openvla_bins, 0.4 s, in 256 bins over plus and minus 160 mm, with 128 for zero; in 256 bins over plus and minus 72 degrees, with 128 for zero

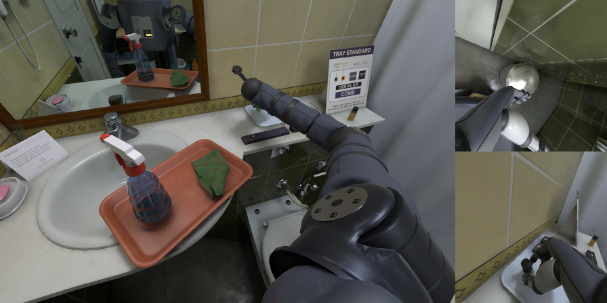R 130 -204 828, -12 29 95, 80 -54 27, 9, tips 15 29 124, 16 60 125, 6 45 63, -10 42 56, -22 42 51. L -321 656 473, 3 -52 85, 48 -74 -47, 96, tips 15 12 123, 21 -106 124, 4 -106 125, -13 -107 122, -28 -104 102. Base. Head -44 43. Camera 1286, 0 -73 -68

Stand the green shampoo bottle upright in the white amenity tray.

123 128 136 142 125 164 0 128 128 128 128 128 128 128 128 128 128 128 128 128 128 128 128 128 128 128 128 128 255 128 128 128 128 128 128 128 128 128 128 128 128 128 128 128 128 128 128 128 128
